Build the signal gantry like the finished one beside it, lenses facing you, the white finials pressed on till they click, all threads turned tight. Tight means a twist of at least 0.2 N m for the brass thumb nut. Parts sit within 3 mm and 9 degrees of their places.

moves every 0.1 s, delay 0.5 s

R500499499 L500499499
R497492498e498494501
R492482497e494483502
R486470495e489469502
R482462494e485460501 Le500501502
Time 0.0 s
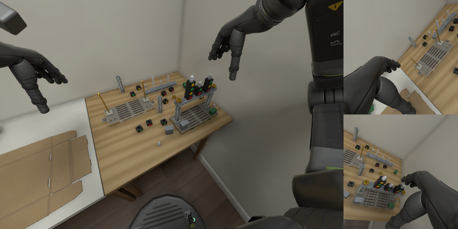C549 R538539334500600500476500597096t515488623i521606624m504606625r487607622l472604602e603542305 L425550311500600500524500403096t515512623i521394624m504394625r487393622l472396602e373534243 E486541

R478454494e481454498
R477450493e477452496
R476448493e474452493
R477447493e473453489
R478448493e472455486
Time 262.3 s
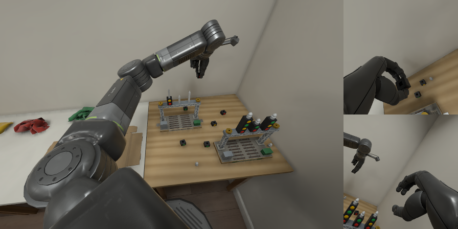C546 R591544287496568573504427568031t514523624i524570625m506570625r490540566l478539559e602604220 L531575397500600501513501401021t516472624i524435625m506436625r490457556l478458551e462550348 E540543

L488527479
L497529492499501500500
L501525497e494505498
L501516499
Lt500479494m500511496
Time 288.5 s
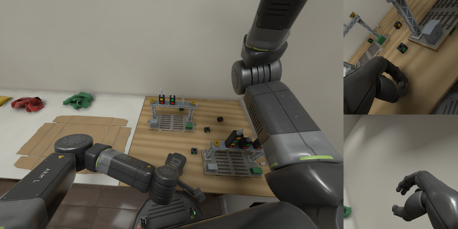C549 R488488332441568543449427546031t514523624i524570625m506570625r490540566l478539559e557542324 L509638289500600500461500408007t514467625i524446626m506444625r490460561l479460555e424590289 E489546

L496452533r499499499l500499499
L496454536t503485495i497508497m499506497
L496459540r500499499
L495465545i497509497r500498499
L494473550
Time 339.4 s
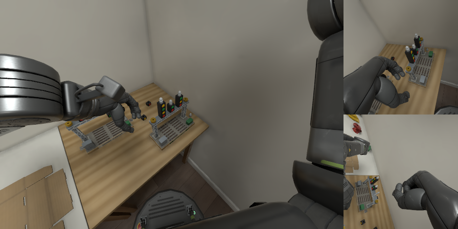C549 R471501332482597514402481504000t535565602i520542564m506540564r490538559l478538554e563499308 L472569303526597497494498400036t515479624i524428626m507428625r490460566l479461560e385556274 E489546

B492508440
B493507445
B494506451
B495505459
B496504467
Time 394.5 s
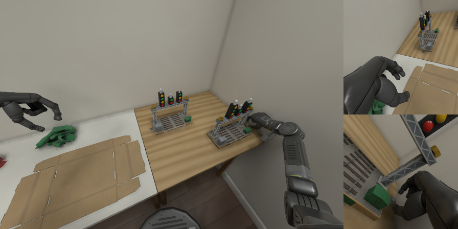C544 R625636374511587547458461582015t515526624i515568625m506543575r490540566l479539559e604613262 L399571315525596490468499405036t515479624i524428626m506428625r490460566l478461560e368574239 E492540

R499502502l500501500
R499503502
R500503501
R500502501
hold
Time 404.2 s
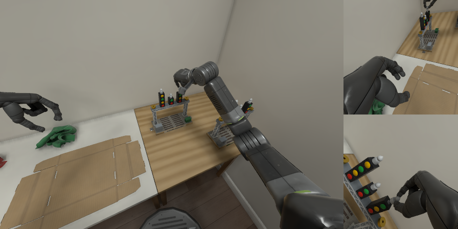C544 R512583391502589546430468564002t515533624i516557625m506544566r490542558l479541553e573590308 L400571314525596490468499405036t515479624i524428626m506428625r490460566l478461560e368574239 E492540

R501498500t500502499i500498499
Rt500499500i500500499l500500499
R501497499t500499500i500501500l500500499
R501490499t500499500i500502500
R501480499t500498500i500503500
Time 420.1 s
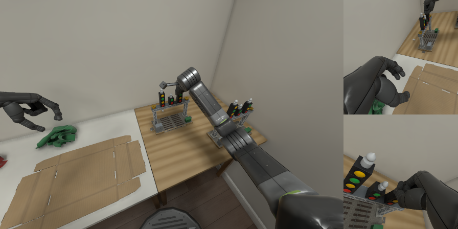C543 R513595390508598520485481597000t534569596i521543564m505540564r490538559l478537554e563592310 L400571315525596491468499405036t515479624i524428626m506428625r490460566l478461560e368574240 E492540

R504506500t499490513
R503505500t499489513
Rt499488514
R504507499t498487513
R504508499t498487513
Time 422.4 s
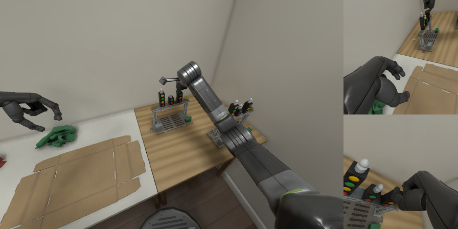C544 R513591389509598518485483597000t534557609i521542563m505540564r490538559l478537554e562589310 L400571314525596490468499405036t515479624i524428626m506428625r490460566l478461560e368574239 E492540

R500503499t500502499
R501505499t500503498
R501507499t500504498
R501508499t500504497
R502508499t501503498
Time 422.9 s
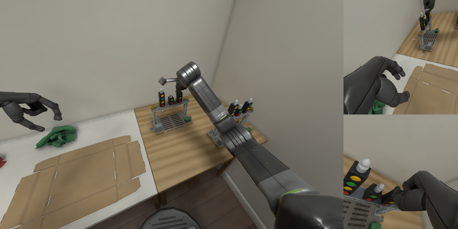C544 R513592389510598518485484598000t534558607i521542564m505540564r490538559l478537554e561589310 L400571314525596490468499405036t515479624i524428626m506428625r490460566l478461560e368574239 E492540

R502509500
R502509500t501500502
R502510500
R502512499498500499500
R502514500t500497505
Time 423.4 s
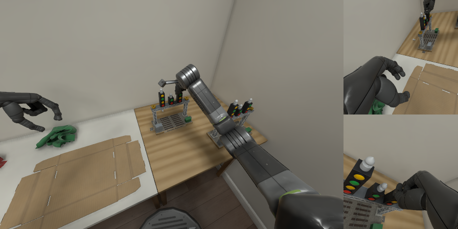C544 R512594389509598518485483597000t534566600i521542564m505540564r490538559l478537554e561590310 L400571315525596490468499405036t515479624i524428626m506428625r490460566l478461560e368574239 E492540

R501516500t500496506
R502518500t500495508
R502519501t500494509
R502518501t500493510
R502515501t500492510
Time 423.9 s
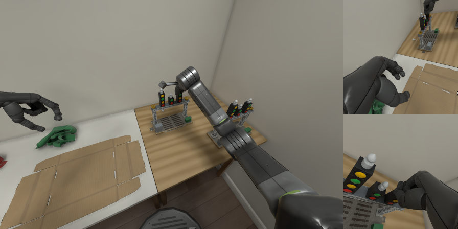C543 R512595390509598519485482597000t534569597i521543564m505540564r490538559l478537554e562591310 L400571315525596490468499405036t515479624i524428626m506428625r490460566l478461560e368574240 E492540

R502510501t500493508
R501502500t498496505
R501500500t498497503
R501498500
R501497500t497498502m500501501
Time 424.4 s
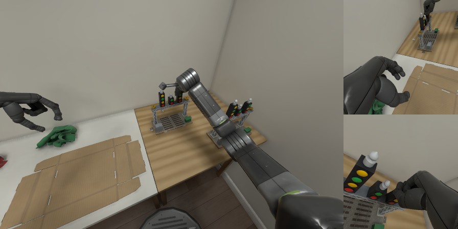C543 R513597390508598519485482597000t536566601i521542564m505540564r490538559l478537554e562592309 L400571315525596490468499405036t515479624i524428626m506428625r490460566l478461560e368574240 E492540

Rt497499501
R501498499t497500500m500501501
Rt497502498
Rt497503498m500500501
Rt497503498
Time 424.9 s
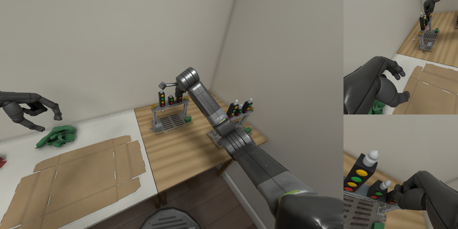C544 R513597389510598517485484598000t536562606i521542564m505540563r490538559l478537554e562592309 L400571315525596490468499405036t515479624i524428626m506428625r490460566l478461560e368574239 E492540

R501493500t497504497
R501486500
R502480500t497504496
R503481499t498504496
R503487499t498504496m500500499
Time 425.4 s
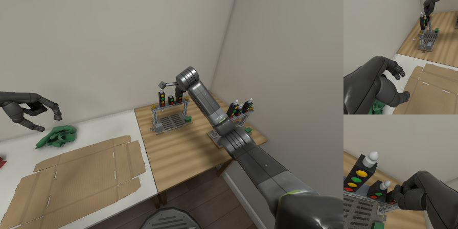C544 R513596389510598517485485598000t535562606i521542564m505541564r490538559l478537554e561591309 L400571314525596490468499405036t515479624i524428626m506428625r490460566l478461560e368574239 E492540

Rt500502498
Rt501501499
Rt501500500
hold
R501500499
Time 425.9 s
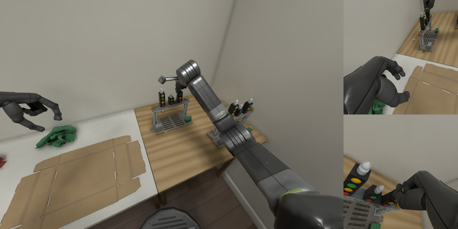C544 R513590389510598517485484598000t533565602i521542564m505541564r490538559l478537554e561588311 L400571314525596490468499405036t515479624i524428626m506428625r490460566l478461560e368574239 E492540

R501502500501500501500
R501504501
R501505501
R501505500501500500500
R501505499
R502505499
R501505499
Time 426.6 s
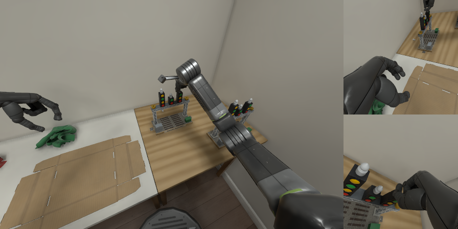C544 R512590389510598517485484598000t534565602i521542564m505541564r490538559l478537554e560588311 L400571314525596490468499405036t515479624i524428626m506428625r490460566l478461560e368574239 E492540

R501505499
R501505499
R501507500
R501508500t501500501
R501510500t501499502
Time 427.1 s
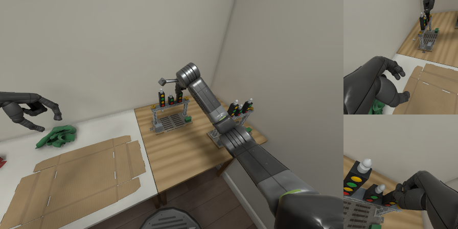C544 R513593390509598519485483597000t534565602i521542564m505541564r490538559l478537554e561590310 L400571314525596490468499405036t515479624i524428626m506428625r490460566l478461560e368574239 E492540

R501511499t501498504
R503510500t500497504
R502509499t499498503
R502511499m500499501
R501508499t498499502
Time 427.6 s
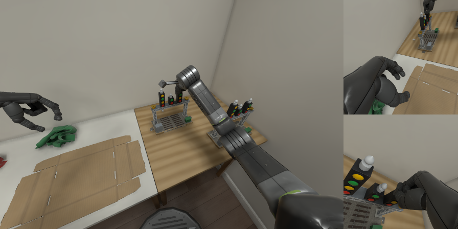C544 R512594390509598519485482597000t534567599i521542563m505541564r490538559l478537554e561591310 L400571315525596490468499405036t515479624i524428626m506428625r490460566l478461560e368574239 E492540

R501506499t497498503
R501503499m500500501
R501501499t496498503
R501498499
R501496499t496498502
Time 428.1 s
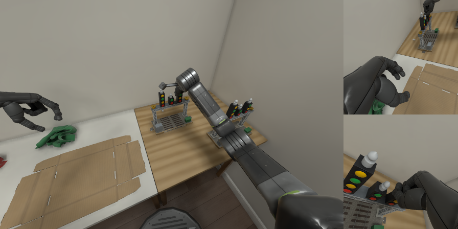C544 R512597390509598520485482597000t536566601i521542564m506541563r490538559l478537554e561592309 L400571315525596490468499405036t515479624i524428626m506428625r490460566l478461560e368574239 E492540

R502496500t496498502
R502497499t496499501m499500501
Rt496500500
hold
Rt497501499
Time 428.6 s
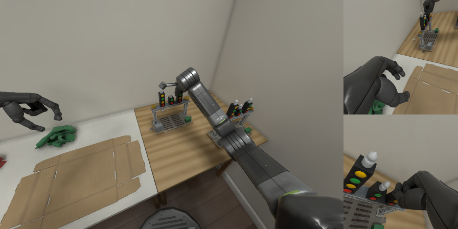C544 R512596390509598519485483597000t536565602i521542564m506540564r490538559l478537554e561592309 L400571315525596490468499405036t515479624i524428626m506428625r490460566l478461560e368574239 E492540

R503498499t497502498
R503493500m500500499
R503487500
R504482500t497502498m501500499
R504482500t498503498
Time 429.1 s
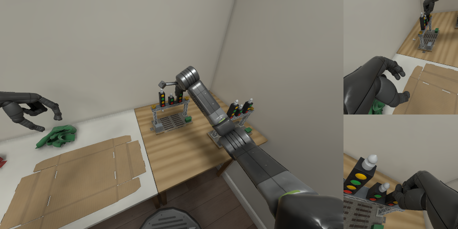C544 R512596389509598518484483597000t534564604i521542564m505540565r490538559l478537554e561591309 L400571314525596490468499405036t515479624i524428626m506428625r490460566l478461560e369574239 E492540

R502488499t501502499
R500494499t502501499
hold
hold
hold
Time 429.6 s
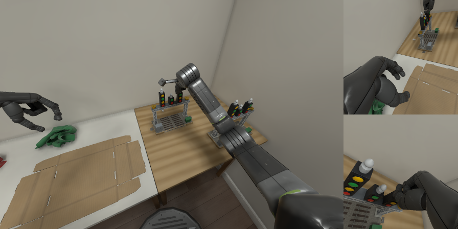C544 R513592390510598518485483597000t532564603i521542564m505540564r490538559l478537554e561589310 L400571314525596490468499405036t515479624i524428626m506428625r490460566l478461560e369574239 E492540

hold
R502501498
R502502497
R503503497
R502503498
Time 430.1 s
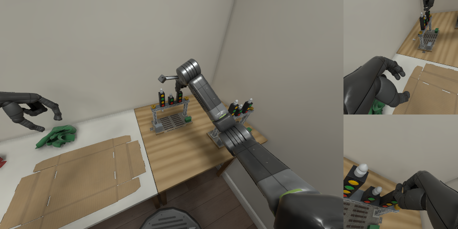C544 R513589390509598518485483597000t534565602i521542564m506540564r490538559l478537554e560588311 L400571314525596490468499405036t515479624i524428626m506428625r490460566l478461560e368574239 E492540

R502504499
R501505499e503501500
R501505499
R501505499
R501505499
R501506499
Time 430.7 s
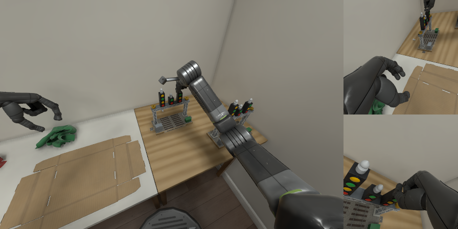C544 R513591389509598518485483597000t534565602i521542564m506540564r490538559l478537554e561589310 L400571314525596490468499405036t515479624i524428626m506428625r490460566l478461560e368574239 E492540

R501506499
R502507499499500500500t500500501
R502508500
R502510500t500498503
R502512500t501498504
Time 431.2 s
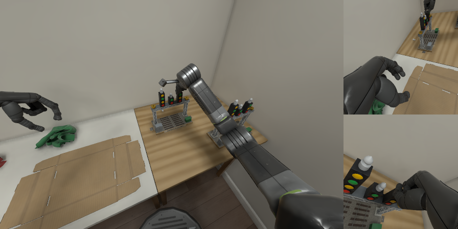C544 R513593389509598519485483597000t534565602i521542564m506540564r490538559l478537554e562590310 L400570314525596490468499405036t515479624i524428626m506428625r490460566l478461560e368574239 E492540

R502513500
R502515500t500496506
R502515501
R502513501t500494507
R502510501t500493509
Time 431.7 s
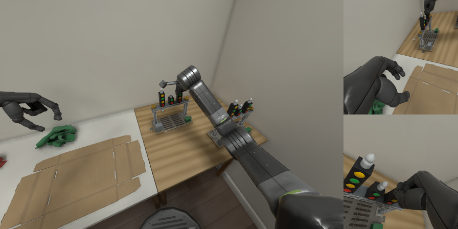C544 R513594389508598519485482597000t534568598i521542563m506540564r490538559l478537554e562591310 L400571315525596490468499405036t515479624i524428626m506428625r490460566l478461560e368574240 E492540

R503506501t500493509
R502498500t499495506
R502496500t498497505m499500501
R502495499
R503496499
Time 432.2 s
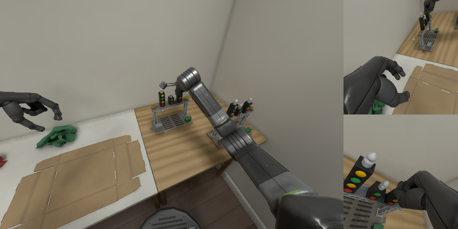C543 R513595389508598520485481597000t535568597i521543563m506540564r490538559l478537554e563592309 L400570315525596491468499405036t515479624i524428626m506428625r490460566l478461560e368574240 E492540

R503497499t497500500
Rt497501499
Rt497502498
Rt497502498
R503495500t497503497
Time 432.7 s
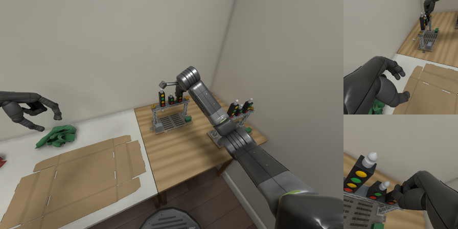C544 R513595389509598518485483597000t536562606i521542564m505540564r490538559l478537554e562591309 L400571314525596490468499405036t515479624i524428626m506428625r490460566l478461560e369574239 E492540

R503489500t498502498
R503484500t498502497
R504482500t498503497
R503485500t498504496
Rt498504496
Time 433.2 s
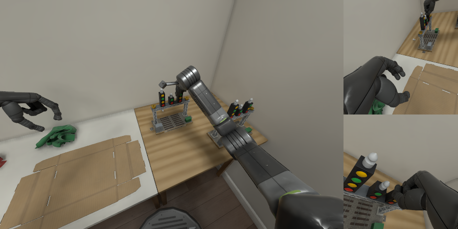C544 R513595388509598518484484597000t535562606i521542564m505540564r490538559l478537554e562591309 L400570314525596490468499405036t515479624i524428626m506428625r490460566l478461560e369574239 E492540

R501497499t500502498
Rt501501500
Rt501500500
hold
hold
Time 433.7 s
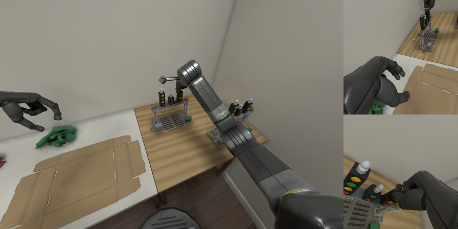C544 R513589389510598518485484597000t534564603i521542564m505540564r490538559l478537554e562588311 L400570314525596490468499405036t515479624i524428626m506428625r490460566l478461560e368574239 E492540

R501487499
R498476498500499500500e498485507
R484476493501493501500e500481508
R471491488500487500500e499489504
R472511488500484500500
R482527492500485500500
